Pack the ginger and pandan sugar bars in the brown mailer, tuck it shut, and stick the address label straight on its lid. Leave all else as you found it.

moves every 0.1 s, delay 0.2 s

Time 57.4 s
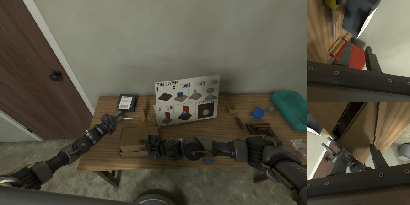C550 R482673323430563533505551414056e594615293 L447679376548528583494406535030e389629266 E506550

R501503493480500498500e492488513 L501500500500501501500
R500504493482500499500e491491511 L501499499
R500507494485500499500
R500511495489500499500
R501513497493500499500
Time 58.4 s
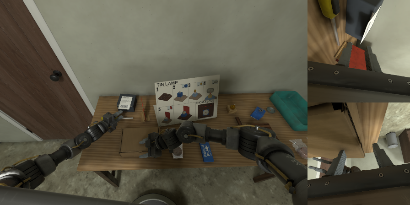C550 R482680319431572503506510401063e588611300 L448681378550531581503406534030e390627273 E506550

R501490501
R504480505499500500495
R516477517
R529483528498500501495
R537487537497500501495 L500500500
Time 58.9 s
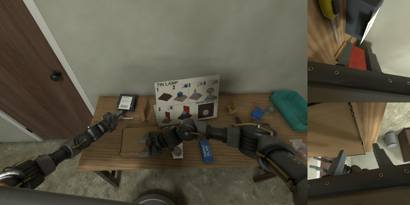C550 R485676321431573502506508401058e590608302 L448681378550531581503406534030e390627272 E506550

R540489540497500501500
R539489540498500501495
R537490537498500501500e513479508
R532491532498500501495e509481508
R523494523e504486506
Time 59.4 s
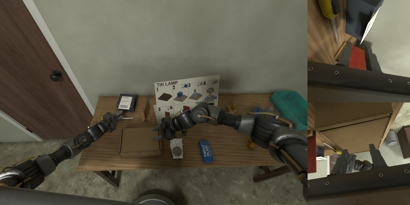C550 R502670338430571499506505400048e597600304 L448681378550531581503406534030e390627272 E506550

R513497513499500501495
hold
R501500500500500500500
hold
hold
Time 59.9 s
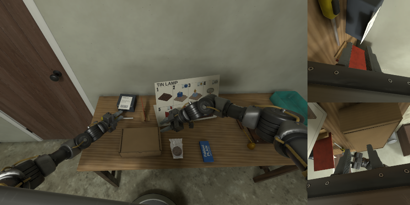C550 R510668346429570498506503400038e600594307 L448681378550531581503406534030e390627272 E506550

L501500508
L502500516
L503500523
L503500524
L503500524
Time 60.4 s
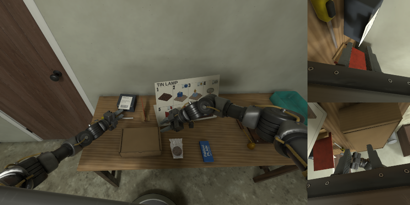C550 R510668346429571498506503400038e600594307 L448681382550531581503406534030e392627275 E506550

L503500520
L501499513
hold
hold
L500500499500500500495
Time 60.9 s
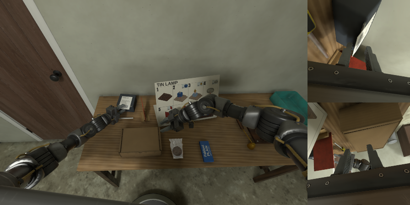C550 R510668346429571498506503400038e600594307 L449681392550531581503406534030e398626284 E506550

L500500500
L500500500
L500499500500500500495
hold
L500500500500500500495
hold
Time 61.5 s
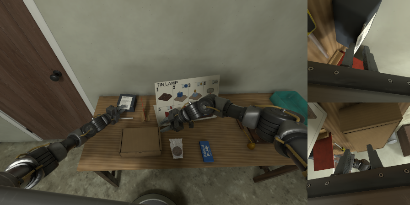C550 R510668346429571498506503400038e600594307 L449681392550531581503406534020e398626284 E506550

L500500500500500500495
hold
L500500500500500500497
hold
L500500500500500500497
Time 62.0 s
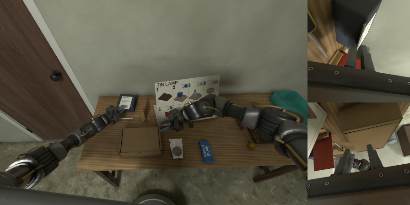C550 R510668346429571498506503400038e600594307 L449681392550531581503406534010e398626284 E506550

hold
L500503499
hold
hold
L500499500495500501500
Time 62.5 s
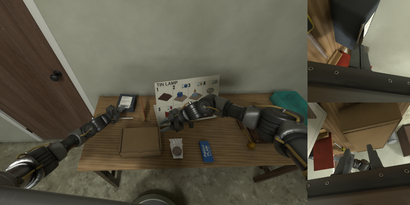C550 R510668347429571498506503400038e599594307 L449681392550530581503406533000e398626284 E506550

L500494501491500501500
L500489501488500501500
L500485502489500501500
L500483504491500501500
L501481506492500501500
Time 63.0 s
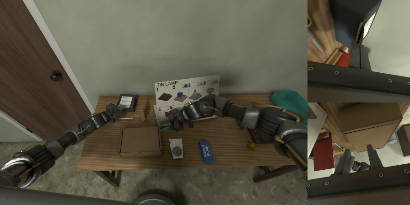C550 R510669346429571498506503400038e600594307 L449679392550538578504409542000e394624285 E506550

R500500500 L501477507494500501500
L501474508496500500500
L500471508498500500500
L502470506
L505473495499500500500
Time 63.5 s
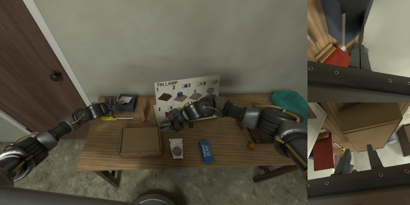C550 R510668346429571498506503400038e600594307 L449667395549549572505416553000e389617290 E506550

L509480480500499500500
L514489463501498500500
L518495450501497500500e485510468
L520498444501497500500e487512465
L519498445501496500500e492513465
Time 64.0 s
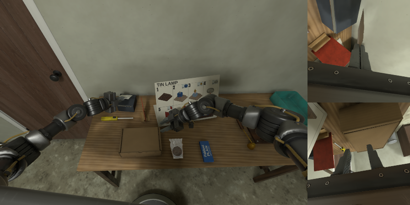C550 R510669346429571498506503400038e600594307 L454657387547549573504416554000e383617283 E506550

L519498446502496499500e497515463
L520498445502496499500
L520499444501497500500
L520499445501497500500
L519499446502497500500
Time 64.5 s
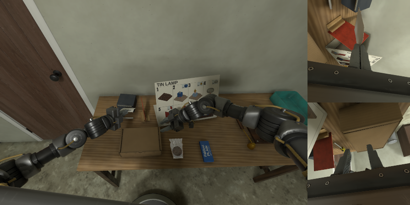C550 R510668346429571498506503400038e600594307 L463656359543547577500415552000e381624265 E506550

L520500447502496500500
L523505452502496500500
L527511461503497500500
L527517477503498500500
L523518492503499500500
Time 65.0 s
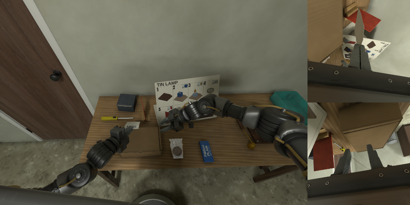C550 R510668346429571498506503400038e600594307 L473656336539546580498414550000e391633245 E506550

L514513500
hold
hold
hold
hold
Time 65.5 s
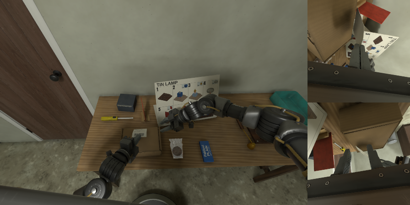C550 R510668346429571498506503400038e600594307 L482663330537543582497412547000e403639236 E506550

R491506498 L500509499
R480512496 L500517498
R470517494 L500522495498500500500
R469518494 L500519494497500500500
R477519495 L500517493495500500500
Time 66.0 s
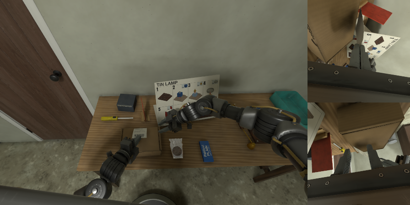C550 R505671345429570498506503400038e594597307 L481667330537543582497412547000e402639236 E506550

R487518497 L500516493493500500500
R496516500 L501515494492500500500
R499515500 L501515495491500500500
R500509500 L501513495491500499500
R500504500500500500497 L500511496491500499514
